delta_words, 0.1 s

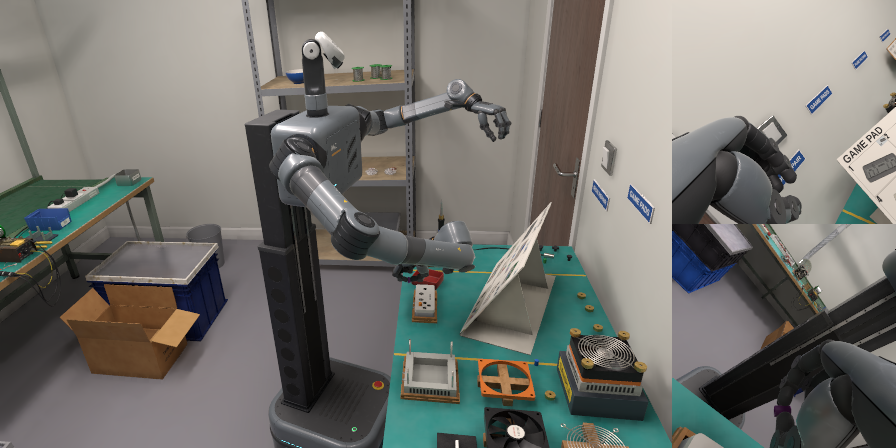R 155 792 1220, -8 95 29, -95 -16 25, 0, tips 17 35 107, 25 56 109, 6 44 68, -13 41 60. L 509 485 1596, 24 90 -36, -65 42 63, 12, tips 17 -32 123, 25 -61 125, 6 -61 124, -13 -40 67. Base. Camera 910, -3 44 90, 100 8 0

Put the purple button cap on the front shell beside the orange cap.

R right 0 tipaway 0t500502499i500498499m500500500r500499499 L open 1t500499500i500500500m500499500r500500500 B500500490
